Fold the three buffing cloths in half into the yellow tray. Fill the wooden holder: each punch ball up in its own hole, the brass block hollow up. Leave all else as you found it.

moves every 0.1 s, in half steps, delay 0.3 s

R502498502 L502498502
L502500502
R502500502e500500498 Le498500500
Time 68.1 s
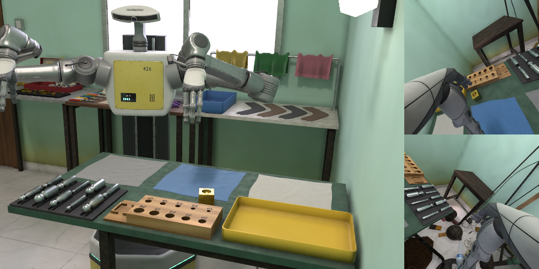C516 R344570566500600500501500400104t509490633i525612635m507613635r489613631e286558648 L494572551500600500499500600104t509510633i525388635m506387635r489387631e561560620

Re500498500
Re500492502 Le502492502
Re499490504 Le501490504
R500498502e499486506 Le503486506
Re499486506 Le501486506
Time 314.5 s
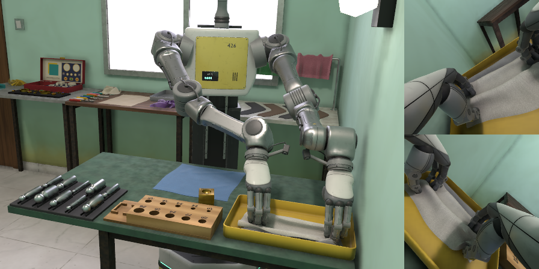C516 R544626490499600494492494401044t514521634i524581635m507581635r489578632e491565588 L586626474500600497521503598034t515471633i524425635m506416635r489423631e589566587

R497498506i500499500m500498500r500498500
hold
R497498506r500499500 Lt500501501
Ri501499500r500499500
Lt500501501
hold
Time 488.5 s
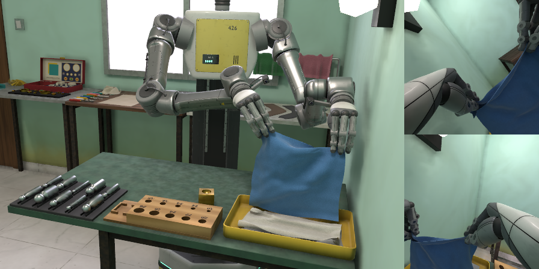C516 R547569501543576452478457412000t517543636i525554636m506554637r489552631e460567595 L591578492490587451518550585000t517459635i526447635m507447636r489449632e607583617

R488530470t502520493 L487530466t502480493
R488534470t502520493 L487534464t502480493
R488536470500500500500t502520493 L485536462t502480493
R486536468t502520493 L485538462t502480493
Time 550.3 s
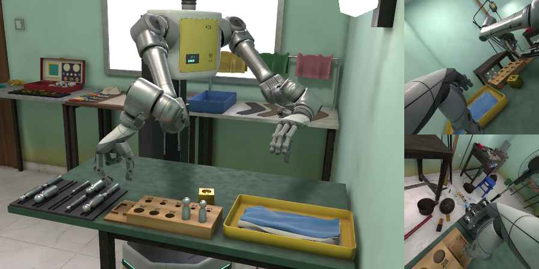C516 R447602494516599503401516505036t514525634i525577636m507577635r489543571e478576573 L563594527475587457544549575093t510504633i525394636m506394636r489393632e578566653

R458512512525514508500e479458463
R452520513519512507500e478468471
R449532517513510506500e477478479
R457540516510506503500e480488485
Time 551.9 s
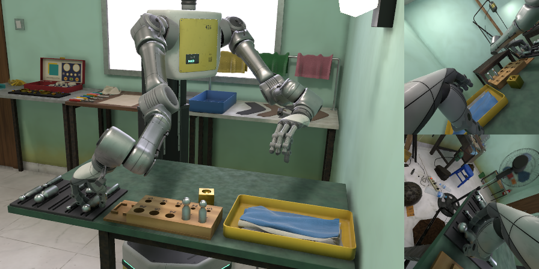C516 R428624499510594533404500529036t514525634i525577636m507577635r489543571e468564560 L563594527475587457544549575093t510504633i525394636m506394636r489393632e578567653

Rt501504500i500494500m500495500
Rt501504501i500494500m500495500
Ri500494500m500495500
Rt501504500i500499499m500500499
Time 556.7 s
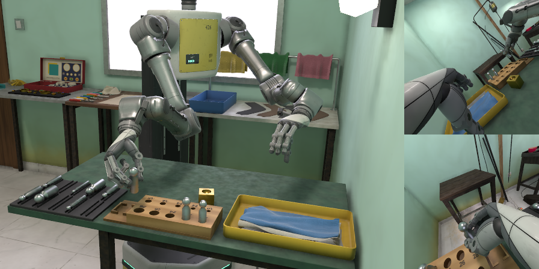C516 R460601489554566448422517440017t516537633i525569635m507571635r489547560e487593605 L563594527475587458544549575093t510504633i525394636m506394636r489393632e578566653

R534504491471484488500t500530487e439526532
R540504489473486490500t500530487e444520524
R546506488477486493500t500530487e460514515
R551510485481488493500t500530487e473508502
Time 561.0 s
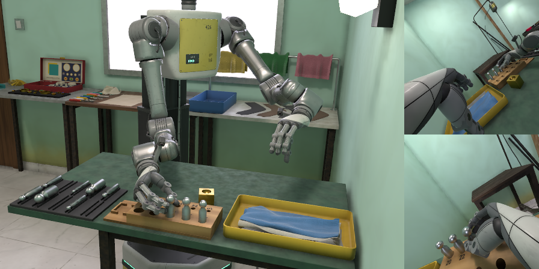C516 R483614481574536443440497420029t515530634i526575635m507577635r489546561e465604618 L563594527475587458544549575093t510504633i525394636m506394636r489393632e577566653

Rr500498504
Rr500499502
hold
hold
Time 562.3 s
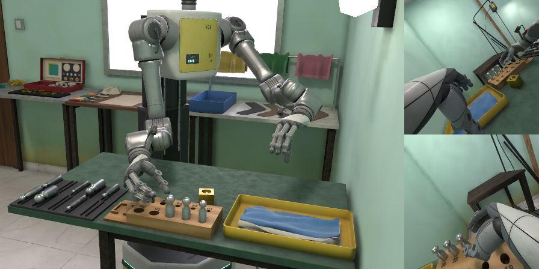C516 R474609488571541443437500422036t514525634i526577635m507577635r489543571e461606623 L563594527475587458544549575093t510504633i525394636m506394636r489393632e577566653

R468480526531516510500e475498474
R473482522531518510500e472496466
R477482519533518511500e472492458
R479484519533518511500e471490449
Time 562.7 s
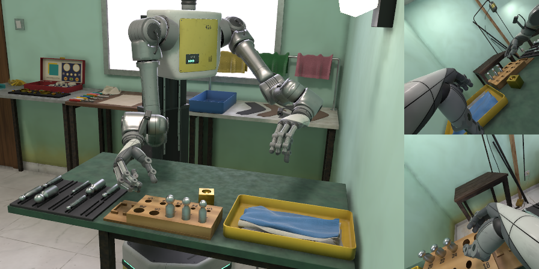C516 R465605495562556445429511431036t514525634i526577635m507577635r489543571e456606624 L563594527475587458544549575093t510504633i525394636m506394636r489393632e577566653

R479486517533516511500e469488445
R480488515533516511500e472486442
R480488515533516511500e488482440
R480490515533516511500e506480442
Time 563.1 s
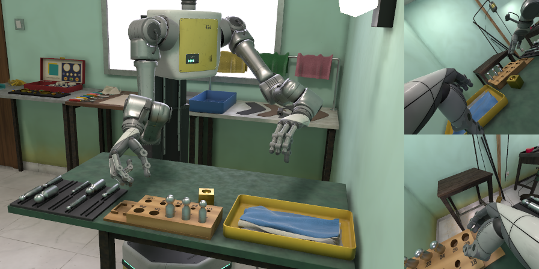C516 R459603500551571452419520444036t514525634i526577635m507577635r489543571e450605617 L562594527475587457544549575093t510504633i525394636m506394636r489393632e577566653

R482490516533516511500e514478441
R480490515533518511500
R477492517533518511500
R475494517533516511500e519476448
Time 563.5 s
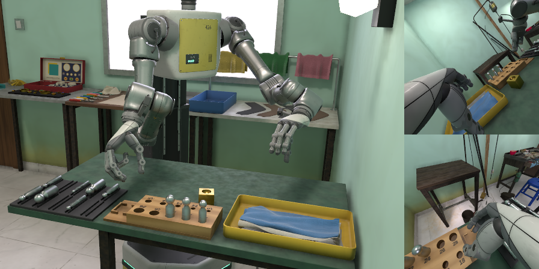C516 R455602503541584463412525459036t514525634i526577635m507577635r489543571e447602607 L563594527475587457544549575093t510504633i525394636m506394636r489393632e578566653

R473494516533516511500e565472455
R473494518533518511500e613466459
R479498519533518511500e623458461
R481500520533516513500e601454460
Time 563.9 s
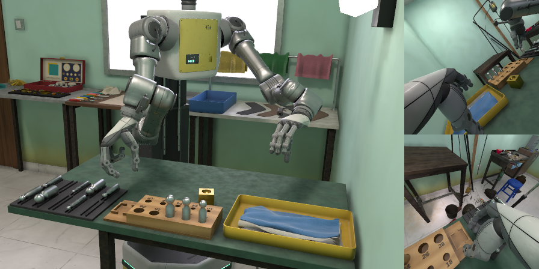C516 R449601507531593478406526476036t514525634i526577635m507577635r489543571e450598597 L563594527475587457544549575093t510504633i525394636m506394636r489393632e578566653

R479500517533516513500e579452459
R477502517533518513500e560452458
R477502517533518513500e546452458
R477502517533516513500e534454460
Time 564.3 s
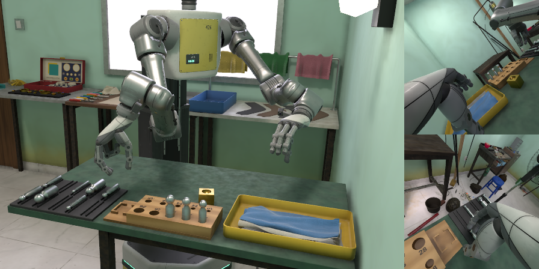C516 R444601511523597496403523493036t514525634i526577635m507577635r489543571e471591589 L563594527475587457544549575093t510504633i525394636m506394636r489393632e578566653

R475504517533516511500e524458461
R473506518531516510500e515462464
R469508522529516510500e509468467
R466510526527514510500e500476474
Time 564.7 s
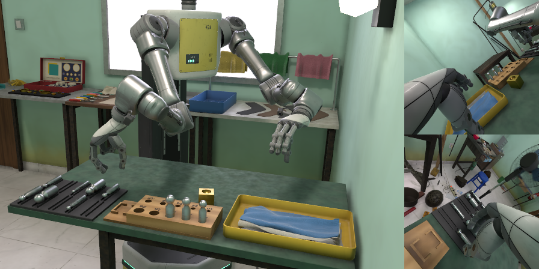C516 R438602515517597516402515510036t514525634i526577635m507577635r489543571e481582582 L563594527475587457544549575093t510504633i525394636m506394636r489393632e578566653

R459514531525512508500e493484479
R457522532519510507500e496488487
R457532534513508506500e501494494
R466542528510504503500e504496499
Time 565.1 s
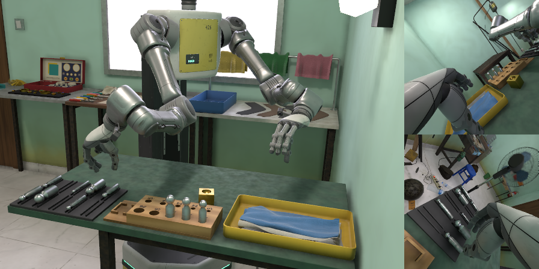C516 R432604520514593533403506524036t514525634i526577635m507577635r489543571e483576575 L563594527475587457544549575093t510504633i525394636m506394636r489393632e578567653

R477546521506502503500e506498499
R490544513e508494499
R497542508e510492497
R499536504e511490495
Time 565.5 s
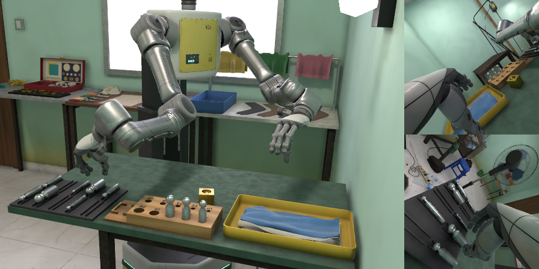C516 R424610526513590541404501529036t514525634i526577635m507577635r489543571e482575574 L563594527475587457544549575093t510504633i525394636m506394636r489393632e578567653

R502530502e505496497
R502522502e498500498
R500516502
R500508502
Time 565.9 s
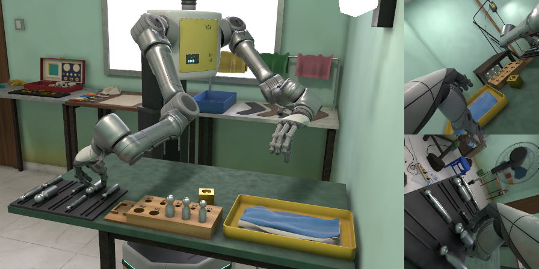C516 R423620527513590542404500529036t514525634i526577635m507577635r489543571e484573574 L563594527475587457544549575093t510504633i525394636m506394636r489393632e578567653

hold
R499498504
hold
Ri500499500m500499500
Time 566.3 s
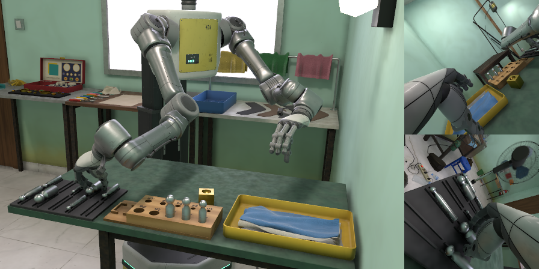C516 R423624527512590542404500529036t514525634i526577635m507577635r489543571e484574574 L563594527475587457544549575093t510504633i525394636m506394636r489393632e578567653

Rt501504500i500495500m500495500
hold
Ri500495500m500495500
Rt500503500i500495500m500495500
Ri500495500m500501500
Rt500503501i499500500m500501500
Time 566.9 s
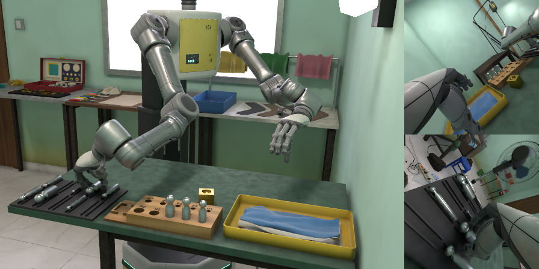C516 R423624527512590542404500529030t515527634i526573635m507573635r489543571e484574574 L563594527475587457544549575093t510504633i525394636m506394636r489393632e578566653

Rt500503501i500501500
Rt501504501
Rt501506500
Rt501506500
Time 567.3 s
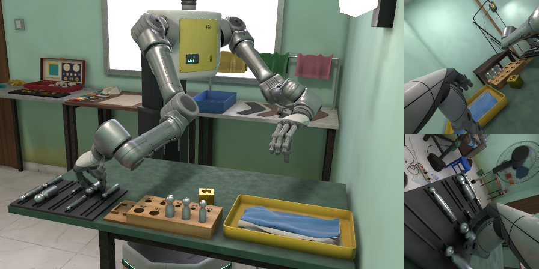C516 R422624527512590542404500529025t515530634i526570636m507573635r489543571e484574574 L562594527475587457544549575093t510504633i525394636m506394636r489393632e578566653

Rt501509498i499495499m500496499
Rt502523491i498486496m499488496r500501498
Rt504537483i497479493m499481492r500500497
Rt503532486i498482494m499484493r500500497
Rt503528488i498484495m500486494r500500497
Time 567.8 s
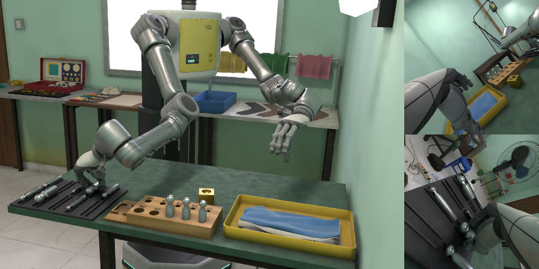C516 R423624527512590542404500529022t516534635i526572636m507573636r489543571e484574574 L563594527475587457544549575093t510504633i525394636m506394636r489393632e578566653

Rt503528489r500500497
Rt503532486i497482494m499485494r500500497
Rt504535483i497480493m499483493r500500497
R500496502t504539480i497479492m499481491r500501497
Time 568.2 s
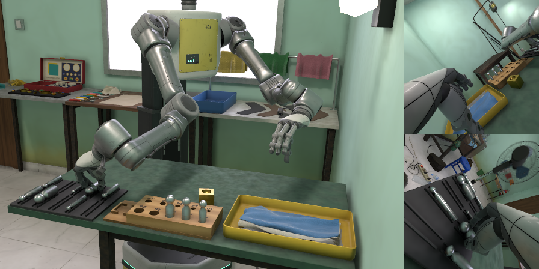C516 R423624527512590542404500529019t516536634i526570636m507571635r489544568e484574574 L563594527475587457544549575093t510504633i525394636m506394636r489393632e578566653

R500488502t503532485i497482493m499484493r500501497
R502476502t503531487i497482494m499485494r500501497
R502464502t502529487i497484494r500501498
R504456501t503533485i498482493m499484493e514478488
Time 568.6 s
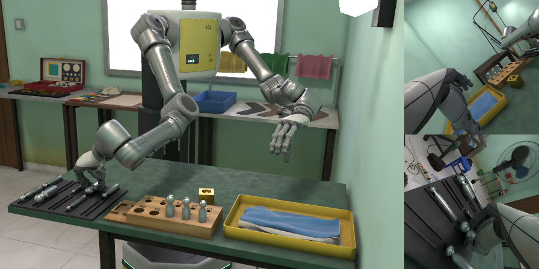C516 R423624527512590542404500529018t516536634i526570636m507571635r489544564e484574574 L563594527475587458544549575093t510504633i525394636m506394636r489393632e578566653

R506446499496498499500t504537482i497480492m499482492r500502499e527466484
R513440494492496497500t504539481i497479492m499481491e532466488
R517446492486492496500t504538481e533476499
R520454487481486493500t504538481
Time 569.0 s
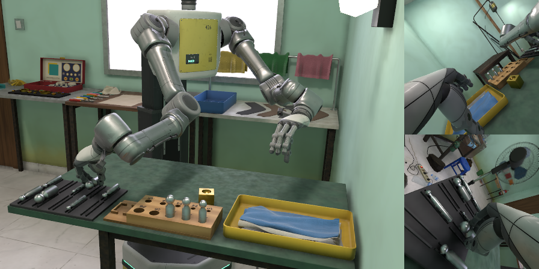C516 R423618527513590542404500529019t516536634i526570635m507571635r489545561e486572573 L563594527475587458544549575093t510504633i525394636m506394636r489393632e578567653

R524464485477484493500t504538481
R525468483475484492500t504538481
R527472484473482492500t504538481
R525474483471482492500t504538481
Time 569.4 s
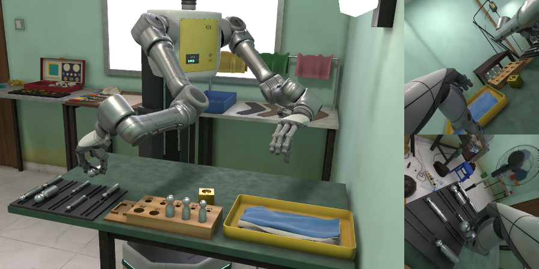C516 R426608524513593534403506523018t516536634i526570635m506571635r489547560e493567573 L563594527475587458544549575093t510504633i525394636m506394636r489393632e578566653

R525480483471482490500t503538481
R523482481471484490500t503538481
R523484481469484492500t503538481
R523486483469482492500t503538481
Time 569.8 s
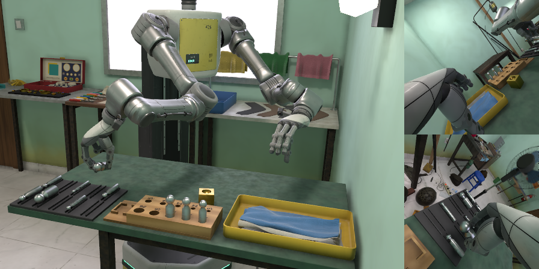C516 R431603519516597518401514509018t516536634i526570635m506571635r489547560e501565577 L563594527475587458544549575093t510504633i525394636m506394636r489393632e578566653

R525488483471482490500t503538481
R525492483471482490500t503538481
R523494481471482490500t503538481
R521496481471482492500t503538481e524490515
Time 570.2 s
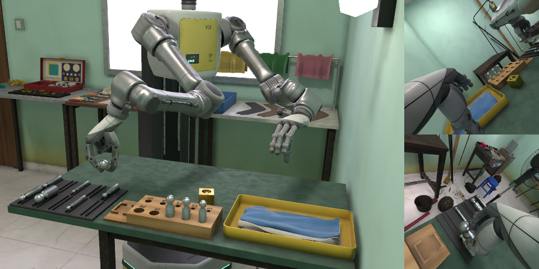C516 R436601514521598499403521493018t516536634i526570635m506571635r489547560e506564581 L563594527475587458544549575093t510504633i525394636m506394636r489393632e578566653

R519496480469482492500t503538481e527478508
R517498480469482490500t503538481e526474504
R515498482471484490500t503538481e520476501
R513498482471484490500t503537481e516476498
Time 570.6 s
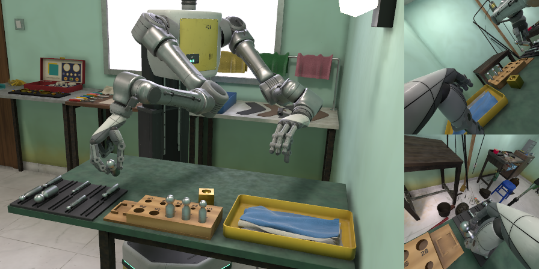C516 R442601509529594483406525476018t516536634i526570635m506571635r489547560e510564585 L563594527475587458544549575093t510504633i525394636m506394636r489393632e578566653

R513498480471484492500t503537481e513480496
R513498480469482492500t503537482e507484493
R515498480471482490500t502537482e501490492
R513498480471482490500t502537482e495502495
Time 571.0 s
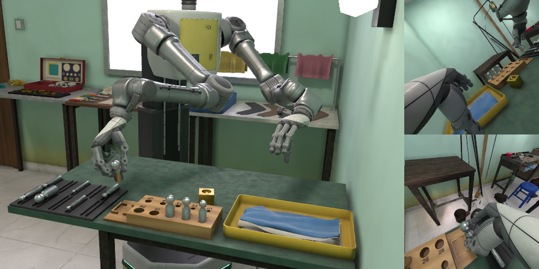C516 R445601504539587469412524459018t516536634i526570635m506571635r489547560e514559585 L563594527475587458544549575093t510504633i525394636m506394636r489393632e578566653

R517498478471482490500t502537482e492506497
R519500478469484490500t502537482e493506495
R523500477469484490500t502537482e490514501
R525502477471482490500t502537482e485526506
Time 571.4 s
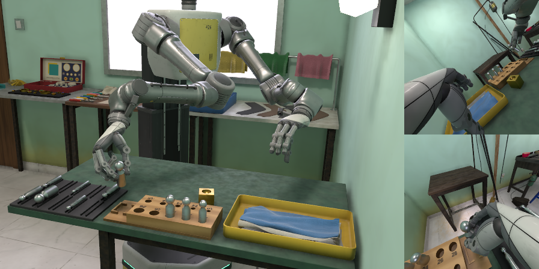C516 R449601498549576457420520443018t516536634i526569635m506571635r489547560e515557584 L563594527475587457544549575093t510504633i525394636m506394636r489393632e578566653

R531502480473482490500t502537482e489516505
R537502481473484490500t502537482e496504499
R545502480475486490500t502537482e501504504
R551508481479488493500t502537482e504500503
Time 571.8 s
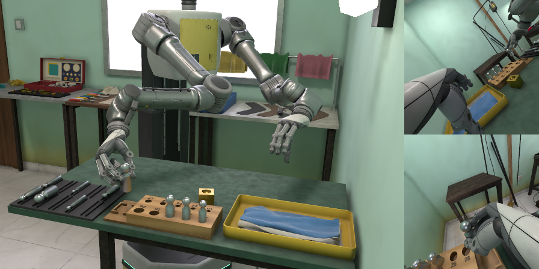C516 R454601492559563449429511431018t516536634i526569635m506571635r489547560e512560584 L563594527475587457544549575093t510504633i525394636m506394636r489393632e578567653

R551512483485490494500t502537482e508488499
R548514487488492496500t502537482e508488499
R540518491492496497500t502537482e507486495
R529520494494498497500t501537482i496479492e505484491
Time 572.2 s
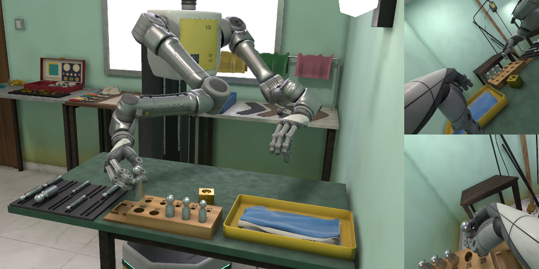C516 R463602487568550446437503423018t516536634i526569635m506571635r489547560e512561585 L563594527475587458544549575093t510504633i525394636m506394636r489393632e578567653

R517518496t501537482e499490490
R508516501t501537482e496502497
R504510503t501537482e496504499
R501502504t501537482
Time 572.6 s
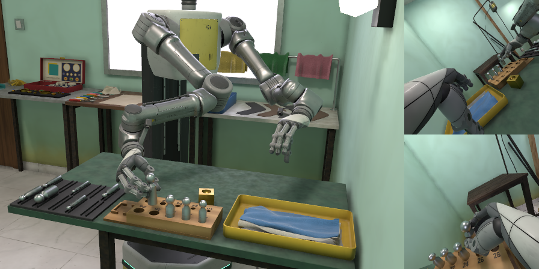C516 R471606484571545446440499420018t516536634i526569635m506571635r489547560e514558584 L563594527475587458544549575093t510504633i525394636m506394636r489393632e578567653

Rt501537482
Rt501537482
Rt501537482
Rt500537482
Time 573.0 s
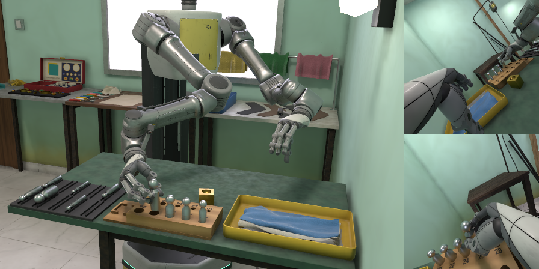C516 R473609484571545446440499420018t516536634i525570635m506571635r489547560e513558584 L563594527475587458544549575093t510504633i525394636m506394636r489393632e578566653

Rt500537482
Rt500537482
Rt500537482
Rt500537482
R500496502499500504500t500537482
R500496502501500508500t500537482
R501498504502500512500t500537482
R501498504502500512500t499537482
R501498504501500510500t499537482e505492497
R502500502501500506500t499537482
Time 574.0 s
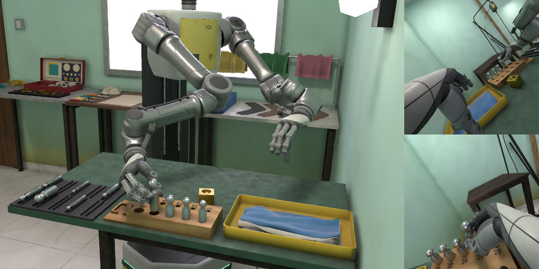C516 R472609484569548446440497420018t516536634i525570635m506571635r489547560e514558584 L563594527475587458544549575093t510504633i525394636m506394636r489393632e578566653

R500500502t499537482e500484486
R499502504t499537482e498484486
R499504504t499537482e497490490
R499506504t499537482
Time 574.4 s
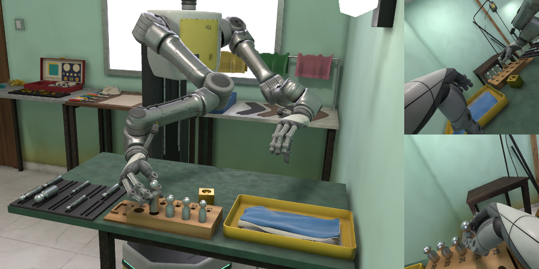C516 R473610484566553447440495420018t516536634i525570635m506571635r489547560e515557584 L563594527475587458544549575093t510504633i525394636m506394636r489393632e578567653

R499506504t498537482
R499504504t498537482
R500506502t498537482
R500506502t498537482
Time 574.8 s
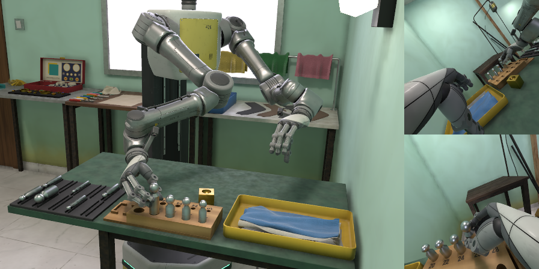C516 R473612484566553447440495420018t516536634i525570635m506571635r489547560e515556583 L563594527475587458544549575093t510504633i525394636m506394636r489393632e577566653

R499506504t498537482
R499504504t498537482
R499502504t498537482
Rt497537482
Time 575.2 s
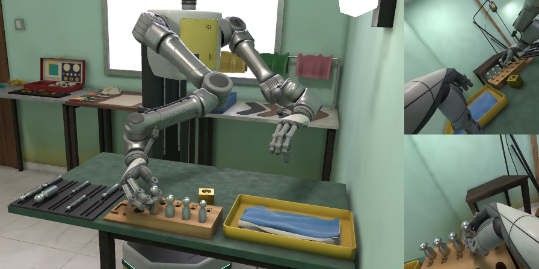C516 R473614484566553447440495420018t516536634i525570635m506571635r489547560e514557583 L563594527475587458544549575093t510504633i525394636m506394636r489393632e578566653

Rt497536482
Rt497536482
R500496502t498530487i498483494m500485494
Rt498512496i499494498m500494498
Rt500501500i500501500m500501500
Rt500499500
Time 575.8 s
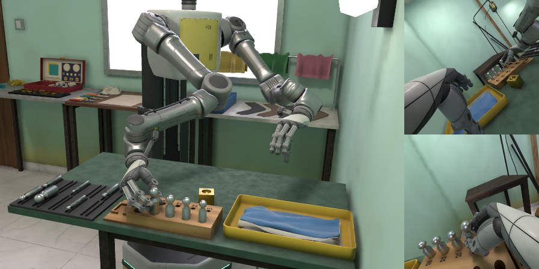C516 R473615484566553447440495420018t516536634i525569635m506571634r489547560e514558583 L563594527475587458544549575093t510504633i525394636m506394636r489393632e578566653

Ri500501500m500501500
Ri500502500
Rt500499500i500503500m500502500
Rt499493500i500507500m500507500r500499503
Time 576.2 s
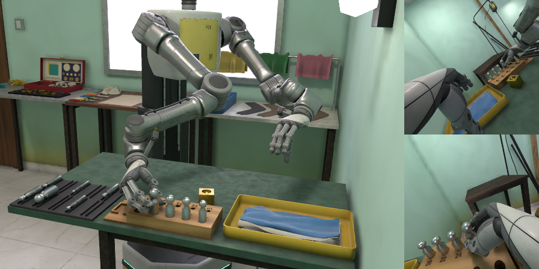C516 R473615484566553447440495420021t516534634i525570635m506573635r489547560e513558583 L563594527475587458544549575093t510504633i525394636m506394636r489393632e578566653

Rt498487500i500508500m500510500r500499505
Rt498490500i500505500m501506500r500499506
Rt499495500m501501500r500499506
Ri501499500r500499505
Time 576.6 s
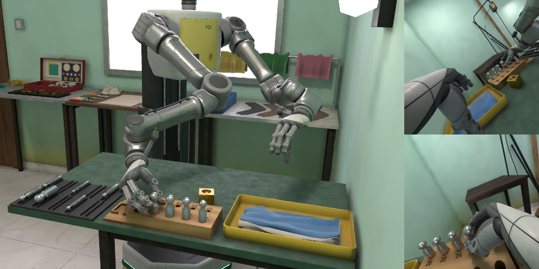C516 R473615484566553447440495420026t516532634i525574635m506575635r489547561e513558583 L563594527475587457544549575093t510504633i525394636m506394636r489393632e577566653

Rt500501500m500497500r500498504
Rr500498503
Rr500499502
hold
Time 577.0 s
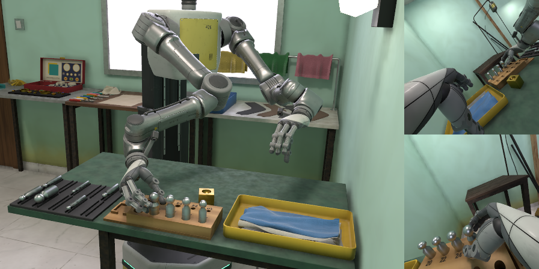C516 R473615484566553447440495420041t514523634i525579635m507581635r489545568e513558583 L563594527475587457544549575093t510504633i525394636m506394636r489393632e577566653

hold
R492490511t500499500i500501500
R483484520
R472476528502502500500e503492496
R463472531506504501500e503488492
R447468529510506503500e499482482
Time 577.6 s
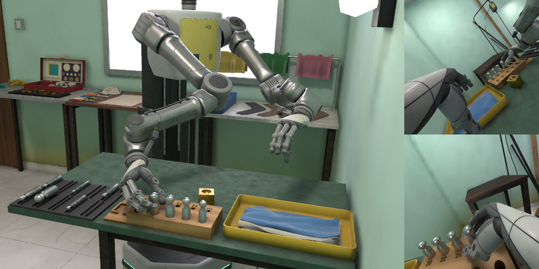C516 R472615484566553447440495420039t514523634i526578635m507579635r489543571e514558583 L563594527475587458544549575093t510504633i525394636m506394636r489393632e577566653

R436470527515510506500
R432470523521514507500
R437472519525518508500
R445476517529520508500
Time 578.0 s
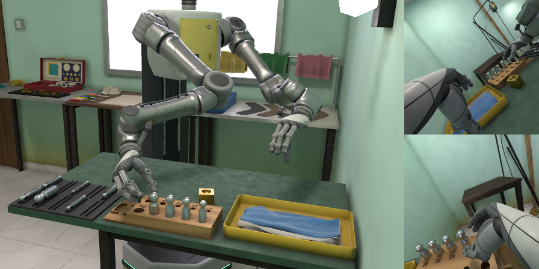C516 R466611489565555447438497421040t514522634i526579635m507579635r489544571e514556582 L563594527475587457544549575093t510504633i525394636m506394636r489393632e577567653

R453478516531520508500
R460480515531520510500e504438468
R462482511531522510500
R466486509531522510500
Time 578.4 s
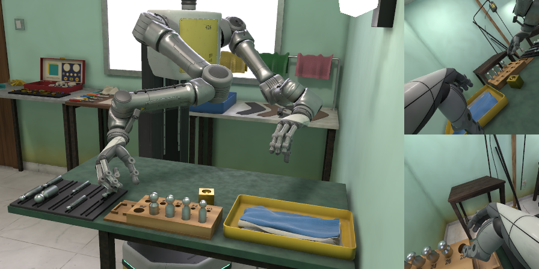C516 R451606494555567450429506430040t514522634i526579635m507579635r489544571e514548576 L563594527475587457544549575093t510504633i525394636m506394636r489393632e578566653

R466486509529520510500
R466488509529520510500
R466488509531520510500
R464490509531522510500
